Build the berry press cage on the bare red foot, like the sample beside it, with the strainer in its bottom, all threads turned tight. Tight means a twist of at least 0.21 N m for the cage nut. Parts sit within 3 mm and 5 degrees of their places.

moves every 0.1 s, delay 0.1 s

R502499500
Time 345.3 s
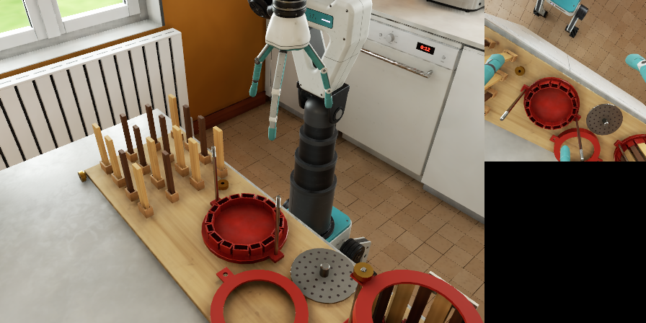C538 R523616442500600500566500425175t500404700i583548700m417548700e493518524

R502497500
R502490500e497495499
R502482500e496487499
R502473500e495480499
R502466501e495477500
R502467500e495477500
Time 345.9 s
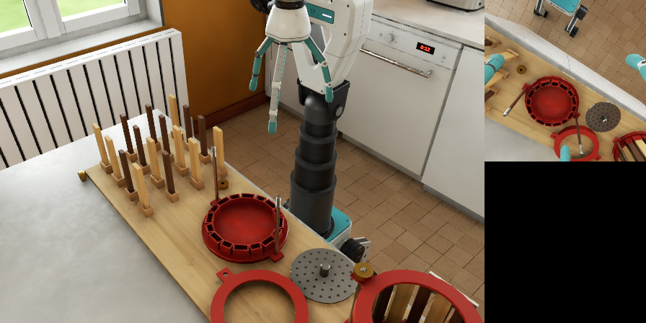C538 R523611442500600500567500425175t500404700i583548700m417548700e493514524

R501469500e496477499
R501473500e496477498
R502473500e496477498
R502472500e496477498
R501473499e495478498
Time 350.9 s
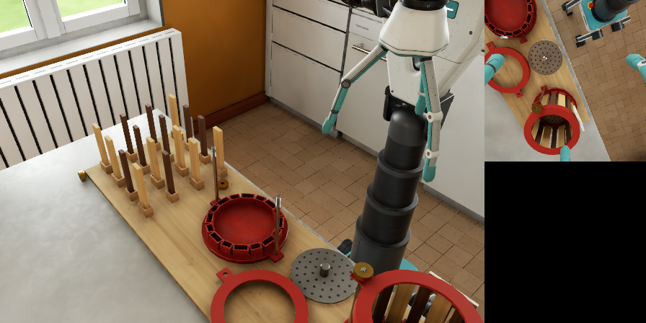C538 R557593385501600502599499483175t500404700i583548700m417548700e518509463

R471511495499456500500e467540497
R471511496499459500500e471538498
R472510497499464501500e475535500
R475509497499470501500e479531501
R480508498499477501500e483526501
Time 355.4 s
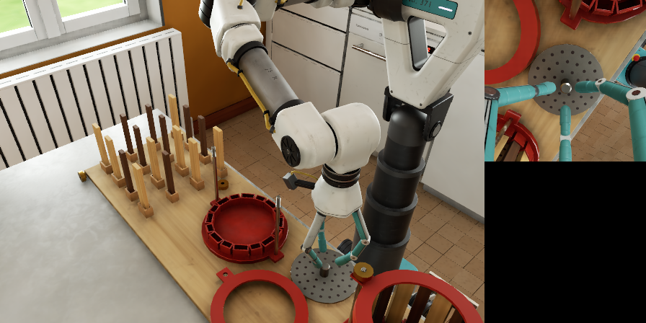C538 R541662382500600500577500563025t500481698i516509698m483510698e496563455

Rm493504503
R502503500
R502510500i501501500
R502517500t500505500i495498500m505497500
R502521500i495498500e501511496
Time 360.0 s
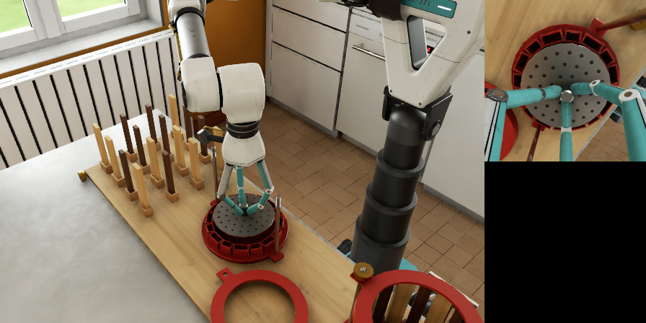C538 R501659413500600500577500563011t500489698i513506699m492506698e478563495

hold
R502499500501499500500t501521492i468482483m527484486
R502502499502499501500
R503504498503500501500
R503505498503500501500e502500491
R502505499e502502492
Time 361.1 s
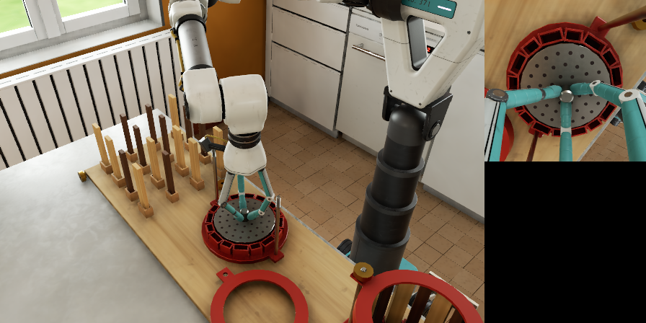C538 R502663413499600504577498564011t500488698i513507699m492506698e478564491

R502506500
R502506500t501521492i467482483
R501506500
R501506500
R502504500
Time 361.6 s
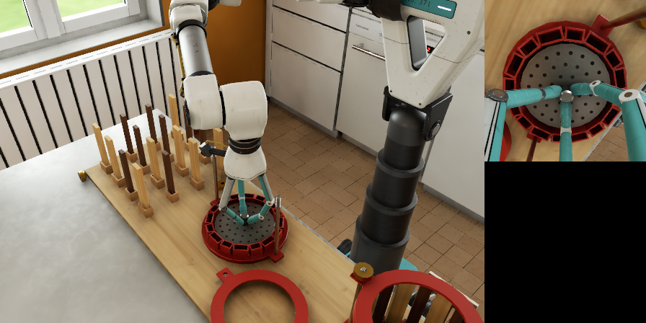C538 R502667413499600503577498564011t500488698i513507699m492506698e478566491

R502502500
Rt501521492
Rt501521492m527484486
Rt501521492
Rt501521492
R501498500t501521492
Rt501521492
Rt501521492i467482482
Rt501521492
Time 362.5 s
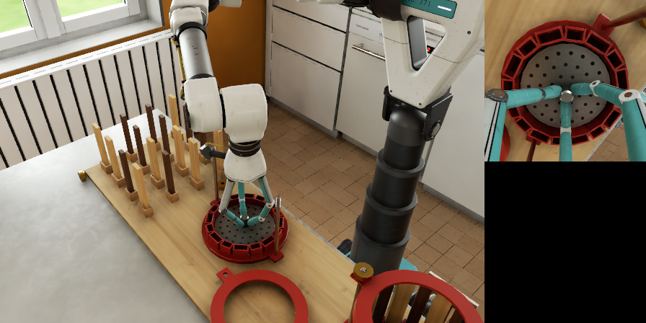C538 R502668413499600503577498564011t500488698i513507699m492506698e478566491

Rt502521492
Rt502521492
R502499499t501515495i476487489m519489491
Rt500504499i493496498m506497498
R502498499t500499500i501500500m499500500
Rt500499500i501501500m499501500
Rt500498500i501501500m499501500
Rt500498500i501501500m498501500
Rt500496500i502501500m497501500
R502497500t500498500
R502493500t500498500m496502500
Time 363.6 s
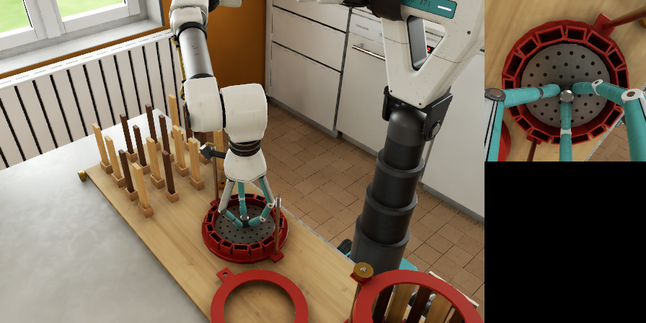C538 R502667413499600503577498564019t500484699i516509700m488508699e478566491

R502481500t500498500m496502500
R501467500t500498501
R501451500
R499439502
R495432505
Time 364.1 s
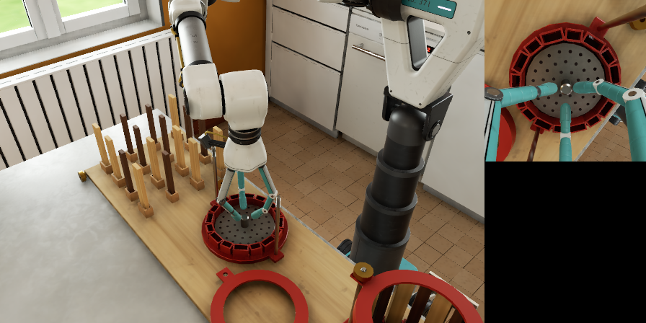C538 R502656413499600503577499564026t500481700i517510700m483510699e478560493

R487432509t500498500i501501500m499500501
R476439516e500473528
R464449524500501500500t500499500m499500500
R454463531499502501500
R447476535497502502500
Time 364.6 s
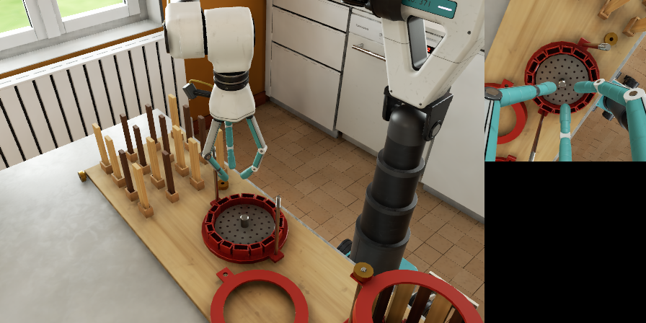C538 R493632418499600503577499563028t500479700i518510700m482510700e478550505

R443489537496503503500
R442499538496503504500
R444510538496503504500
R449519535497503504500e501513542
R459524528497503503500
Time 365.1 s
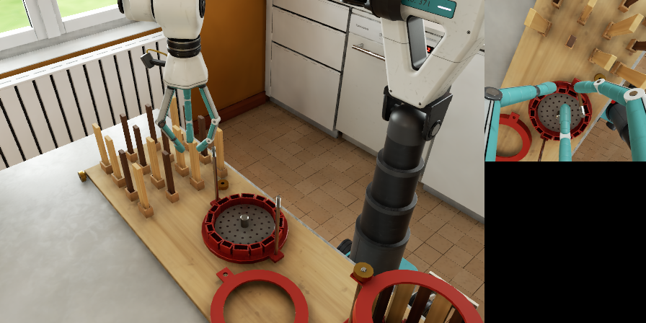C538 R469630433495600497580505560028t500479700i518510700m482510699e478553525

R471523519497502503500
R485516510
R494507504
hold
hold
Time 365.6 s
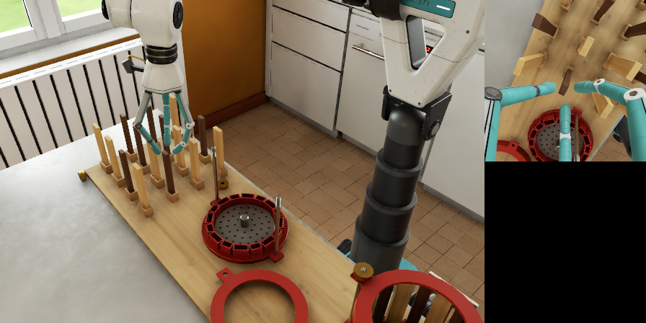C538 R459637440493600494581509558028t500479700i518510700m482510699e478556531

R502499500
hold
hold
R501499500
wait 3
R501504500500496500500
R502509501500493500500
R503513502500493500500
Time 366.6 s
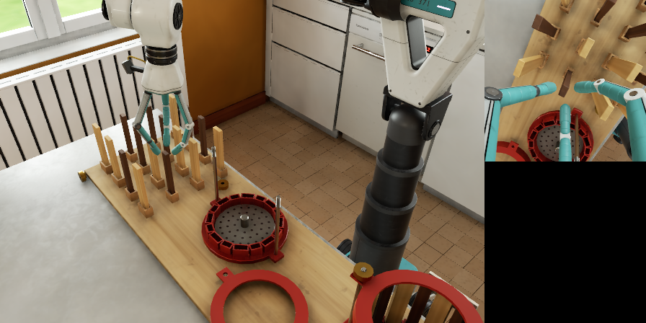C538 R459638440492600494580509559028t500479700i518510700m482510699e478556531

R506513504t500503500i497498500m502499500
R509510506t500505500i495497500m504498500
R511507508t500505500
R509503506t500505500i495497500m504498500
Rt500505500i495497500m504498500
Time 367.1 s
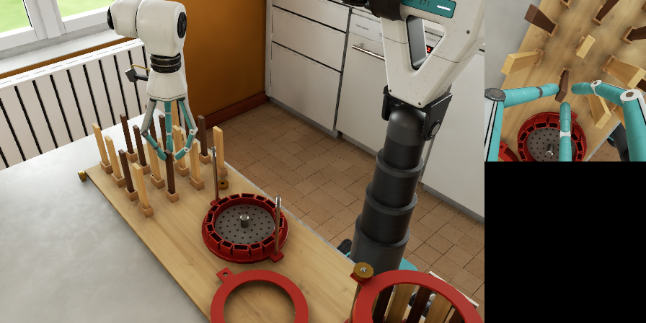C538 R461643441493600494577509564020t500484700i514508700m485508699e478559533

Rt500501500i495497500m504498500
Rt500501499m504498500
Rm504498500
Rt500514495i487492494m512493495
Rt500526490i474485486m524486487
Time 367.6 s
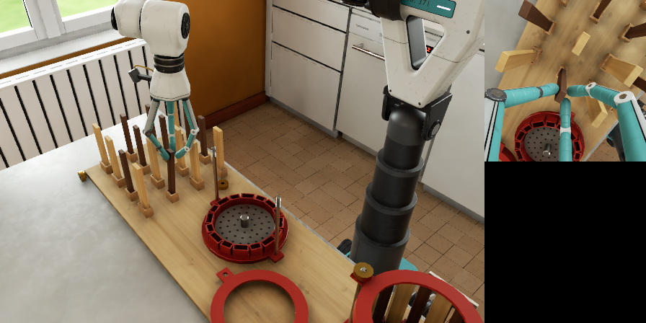C538 R462643442493600494576510564011t500483700i508505700m491505699e478559534

Rt500534486i466480480m531482481
R502498500i469481481
R502496500t500531487i469481481
R503487500
R504474501
R507460499
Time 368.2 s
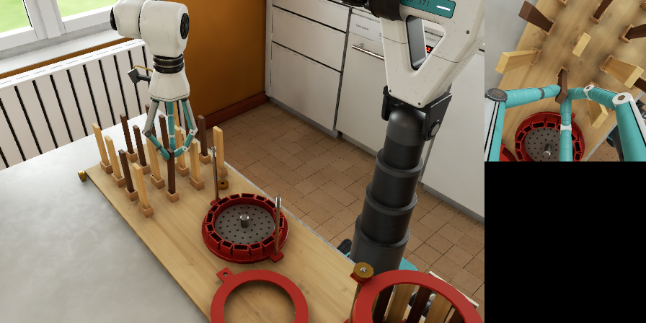C538 R461642442493600494576509564003t500487699i503504698m496504697e479558534

R510455495
R515463483501504499500e500483485
R522475469501508498500
R528487456502513497500
R533494449503517496500
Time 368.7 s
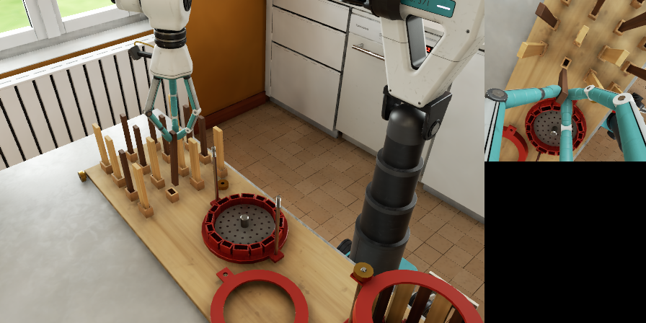C538 R465629438494600494579509561003t500487698i503504698m496504697e479553530

R535498445503519496500
R536500445503520496500
R533503448502518496500e504498446
R530506455502516497500e506498452
R521512468501511498500e504504467
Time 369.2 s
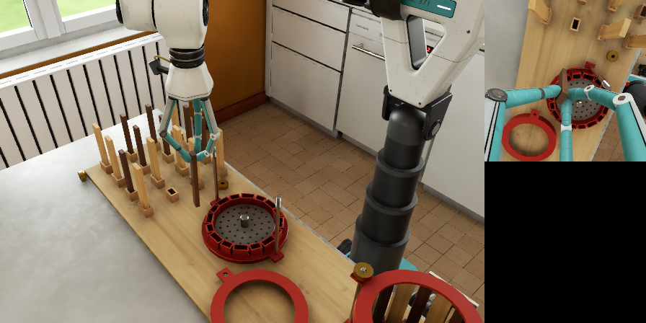C538 R479628417499600500592501540003t500487698i503504698m496504697e478550506

R514516480e502507480
R507514491e500508491
hold
hold
R502500500
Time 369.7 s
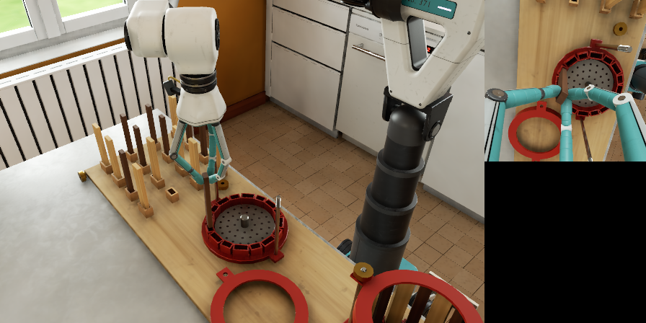C538 R484633408501600501595499531003t500487698i503504698m496504697e479551496

hold
hold
R501500500
R501501500500501500500
R501502500
R502503500
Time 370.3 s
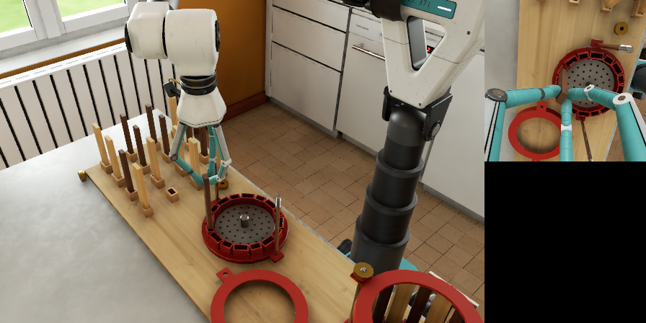C538 R484634408501600500595499530003t500487698i503504698m496504697e479551496

R502503500500501500500
R502503500
R502503500
R502504500
R502505500
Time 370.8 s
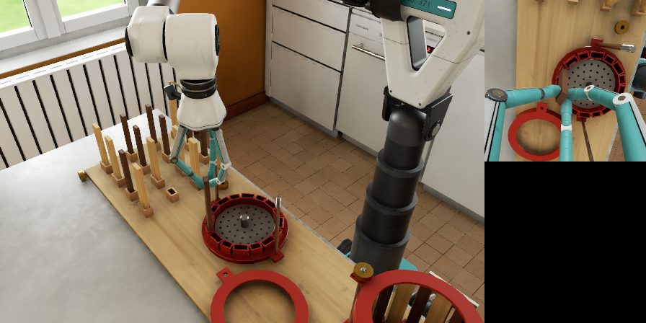C538 R484636408501600500596499529003t500487698i503504698m496504697e479552496

R501506500
R501507500
R502507500
R502506500
R502506499
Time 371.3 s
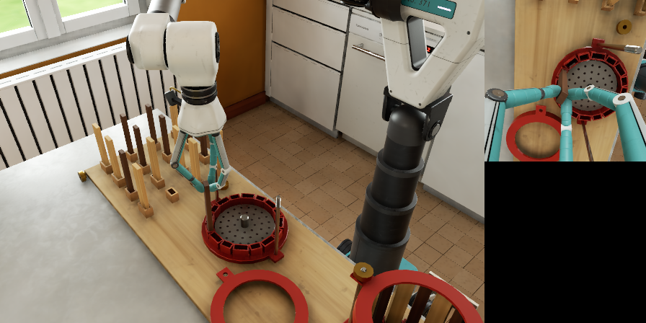C538 R484639408501600501596499529003t500487698i503504698m496504697e479554496

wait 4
Rt500517494i482488491m517489492
Rt500502500i498499500m502499500
Rt500499500i501500500m499500500
R501499500t500499500i501501500m499500500
Rt500499499i501500499m499500499
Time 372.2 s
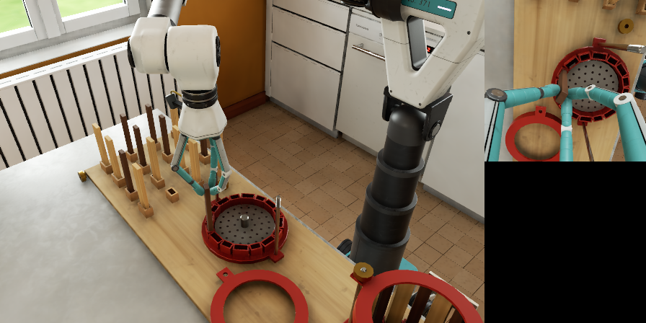C538 R484640408501600500596499529007t500485699i505505699m494505698e479554496

R502498500t500498499i502501499m498501499
R502497500t500494500i509504500m492503500
R502493500t500493501i510504501m491504502
R501482500t500496501m492503502
R500470501t500501500i504501501
R492463505500498500500t500503500
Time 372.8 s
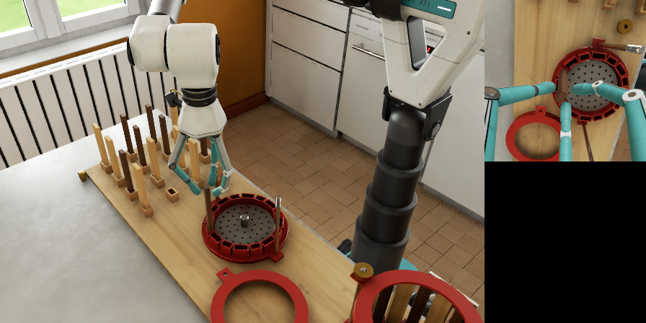C538 R484637408501600500596499529026t500478699i515510699m484509699e479553496

R481465511500496500500t500502500
R464477519500492500500
R450489525500489500500i501500500
R441498530500485500500
R438504532500483501500
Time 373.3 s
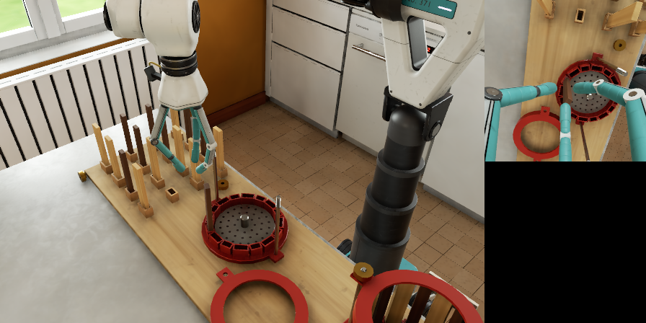C538 R474627413501600500593499536026t500480699i517510699m484510699e479550502

R439511531500482501500
R443518530500482501500e496513516
R454523524500484501500
R467524517500486501500
R482517510500491501500
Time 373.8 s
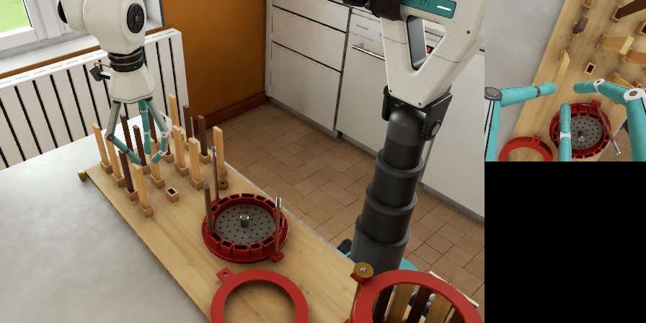C538 R450633426501600500582499557026t500480699i517510699m484510699e477555510

hold
hold
hold
hold
R502504499500499500500
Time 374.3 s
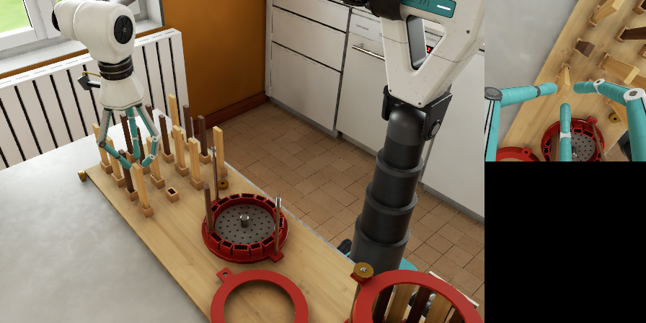C538 R445637428500600500577499564026t500480699i517510699m484510699e476558511

R502510498
R502514499
R502514499t500502500i498499500m501499500
R502511500t500504500i496498500m503498500
R502506500500500501500t500504500
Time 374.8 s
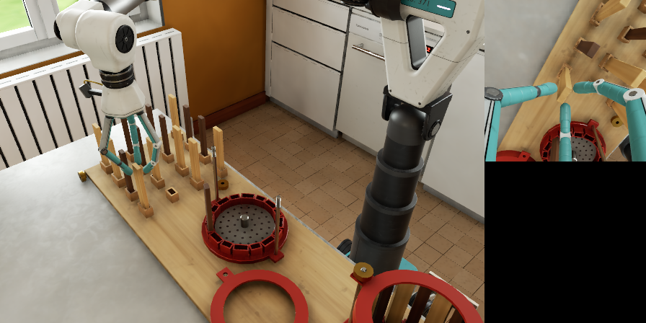C538 R445642428501600500577499564024t500481699i516509699m484509699e476559511

Rt500504500i496498500m503498500
Rt500504500i496498500m503498500
R502499500t500504500i496498500m503498500
Rt500499500i496497500m503498500
Rt500505498i494496498m506496498
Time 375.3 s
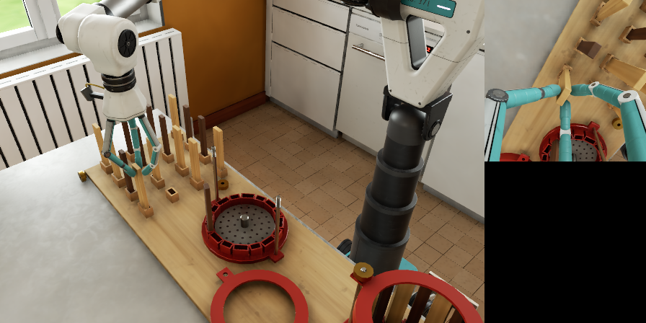C538 R445643428500600500577500564014t500486700i511507700m488507699e476560511

Rt500517494i482489492m518489492
Rt500528488i472483484m528483485
R501497500t500530487i474480484m526481485
R501486500t500529487i475479484m526479485
R502473499i476478485
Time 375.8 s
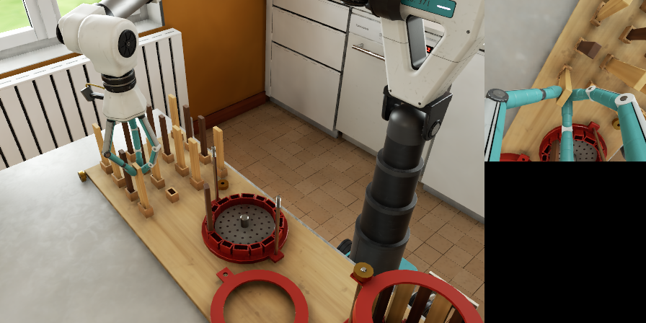C538 R445643428500600500577500564004t500489698i503506697m495506697e476560511

R505461497t500527489i476477485m525478485
R511456493m524478485
R522463483
R534475473t500528488i477476485m524478485
R544488465e504490474
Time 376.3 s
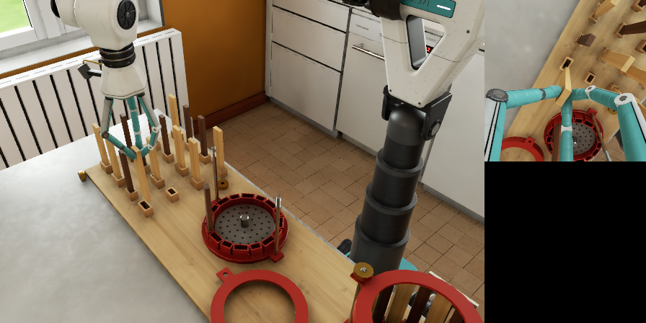C538 R448629425500600500577500564004t500488698i503505697m495505697e477555510

R550495459i478476485m523477485
R553498457500501499500
R554498457500501499500
R554499457i479476486m522477486
R553501459
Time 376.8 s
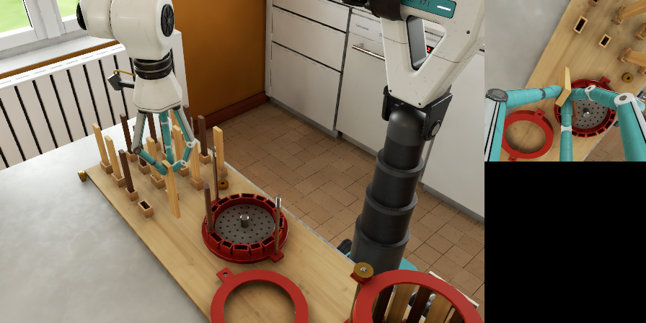C538 R468627408500600501577499564003t500488698i503505697m495505697e479551497

R550505469500501500500
R544510481t500529487i480476486m521477486
R534515498
R524517509i481475486m520477486
R514513512
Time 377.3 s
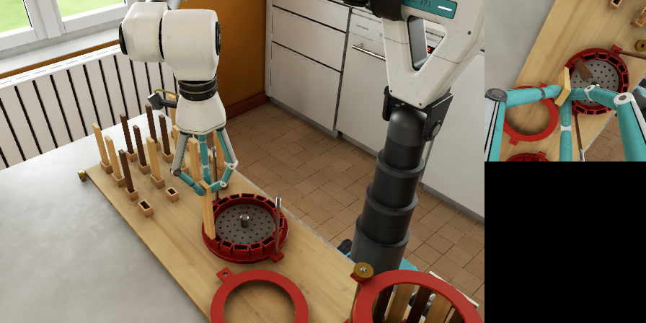C538 R486631399500600501577499563003t500487698i503504697m495504697e482552487

Rt500530487i482475487m520477487
hold
hold
Ri483475487m518477487
hold
R501499501500499500500
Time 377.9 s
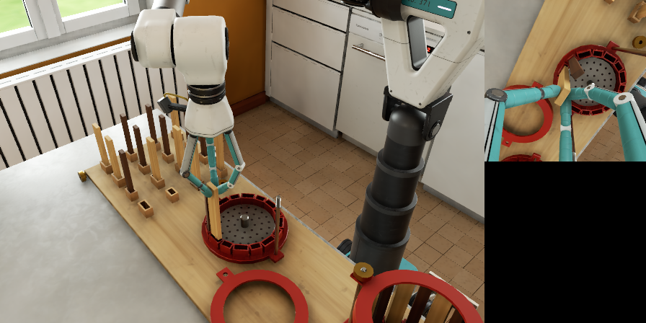C538 R488634401501600501578499563003t500487698i503504697m495503697e481553489

R500500502499498500500t500531487i484475488m517477488
R500501502
R500502502
R501503501i485475488m516477488
R502503500
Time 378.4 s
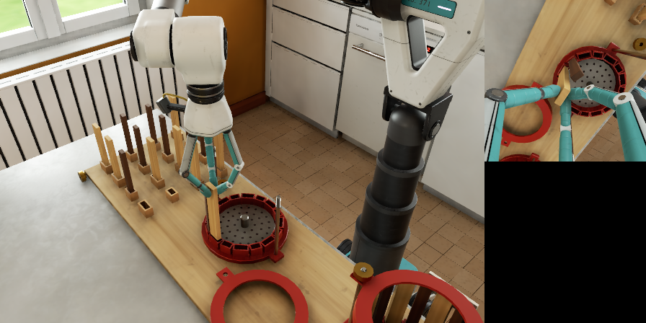C538 R487634402501600500577500564003t500487698i503504697m495503697e480553490

R502504500i486474488
R502505500
R502506500i487474488m515476488
R502506500
R502506500
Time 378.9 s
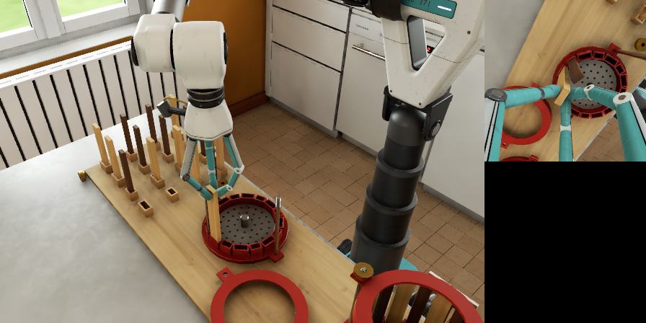C538 R487637402501600500576500564003t500487698i504503697m495503697e480555490

R502506500
R502506500
R501506500
R501504500
hold
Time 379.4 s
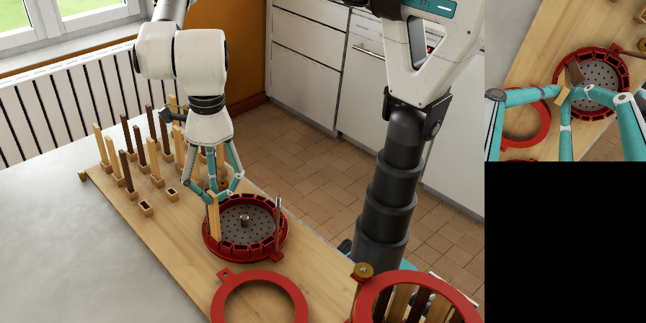C538 R487640402501600500576500564003t500487698i504503697m495503697e480556490

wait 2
Rt500526489i487483491m514484491
R502498500t500510496i496492497m504492497
Rt500499500i501500500m499500500
Rt500499500
Rt500499500i502501500m499501500
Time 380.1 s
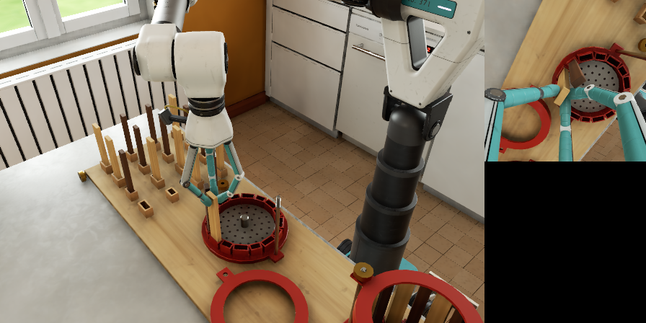C538 R487640402501600500576500564005t500485699i504504698m494504697e480556490

Rt500499500i502501500m498501500
R502497499t500496500i506503500m494503500
R501493499t500494500i510504501m491504501
R501482500t500496500i509504501
R500471501i506503501m495503501
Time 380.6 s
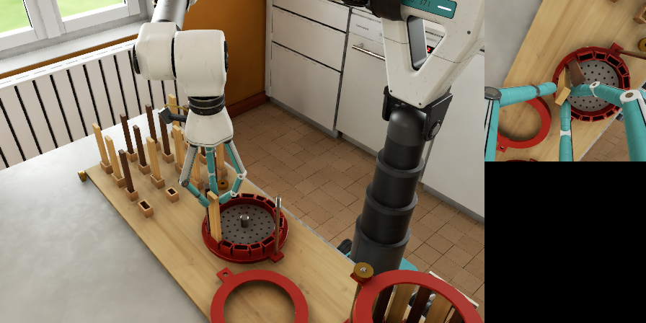C538 R487639402501600500576500564022t500478699i513508698m486508698e480556490

R493464507t500501501i503502501m497502501e501482510
R484464513500500501500i502501501
R470474524499501501500
R457486533499501502500
R449496540499501502500
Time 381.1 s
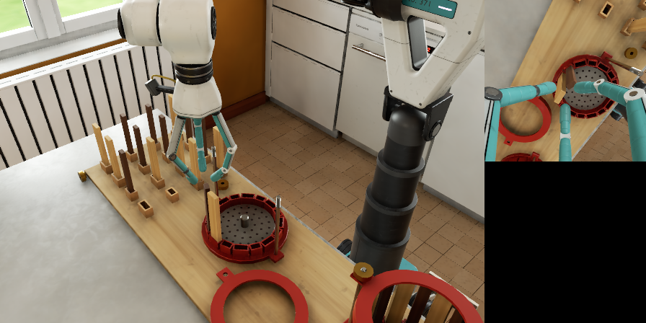C538 R481627406500600499577501564028t500479700i518510700m483510699e480550495

R445501542499502502500
R445502543499502503500
R445502543499502503500
R445502543499502503500
R445503542498502503500e499506534
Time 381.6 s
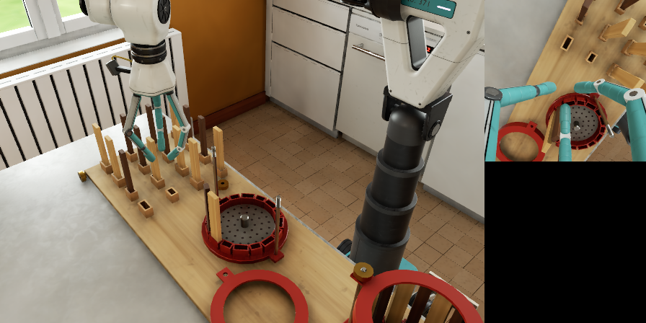C538 R458628424497600497578504562028t500479700i518510700m483510699e477552512

R447510540498502503500
R450517538499502503500
R461523531499502503500
R472523522
R485516512
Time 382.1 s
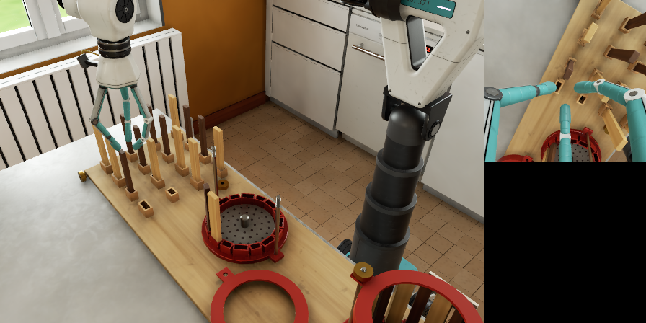C538 R437634439494600495580508560028t500479700i518510700m483510699e477556524

R494508506
hold
hold
hold
R502504499499498501500
R503510499499495501500
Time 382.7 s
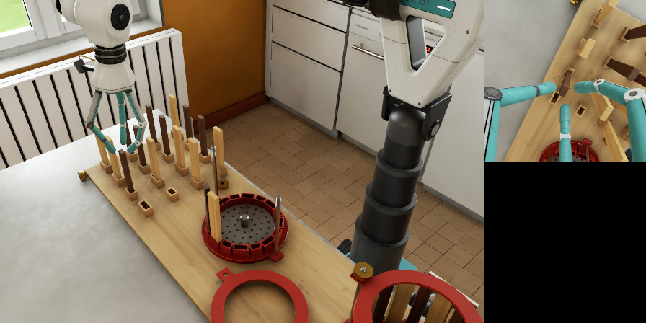C538 R434637441493600495580509560028t500479700i518510700m483510699e477558526

R505514501
R507514503t500504500i498498500m501499501
R509510506t500506500i496497500m503498501
R511506508t500506500i496497500m504498500
R509502507t500506500i495498500m505497500
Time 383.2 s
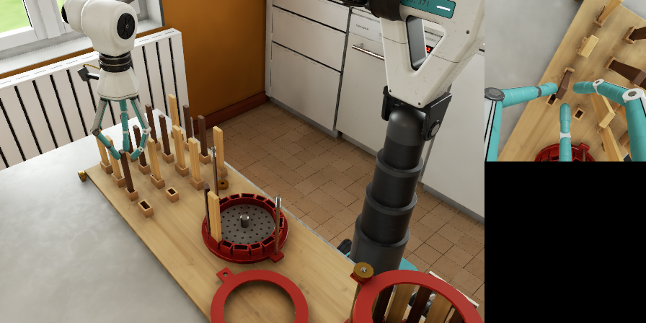C538 R435642442492599494577510563023t500483700i516509700m484509700e477560528

Rt500506500i495498500m505497500
Rt500501499i495498500m505497500
Rt500504499i499499500m501499500
Rt500511496i492495496m509495496
Rt500522491i479488489m521488489
